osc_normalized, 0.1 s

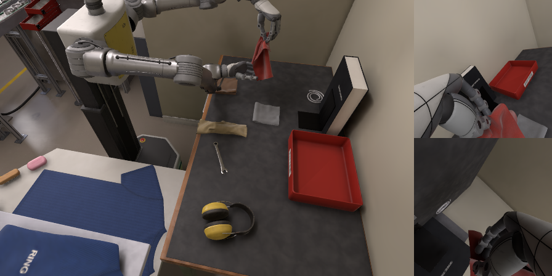R 744 80 1099, 88 -45 11, 46 89 0, 12, tips 16 36 134, 25 64 135, 6 64 135, -11 64 132. L 754 103 1280, 8 -15 -99, -86 49 -14, 0, tips 18 -48 132, 24 -61 135, 6 -59 134, -11 -57 131. Base. Camera 689 -902 1820, -12 61 -78, 98 19 -1

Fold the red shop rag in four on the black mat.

[0.000, 0.000, 0.000, 0.000, 0.000, 0.000, 0.90, 0.002, 0.011, 0.000, 0.000, -0.012, 0.000, 0.000, -0.008, 0.000, 0.000, -0.009, 0.000, 0.000, 0.000, 0.000, 0.000, 0.000, 0.000, 0.99, 0.000, 0.000, 0.000, 0.000, 0.000, 0.000, 0.000, 0.000, 0.000, 0.000, 0.000, 0.000, 0.000, 0.000, 0.000]
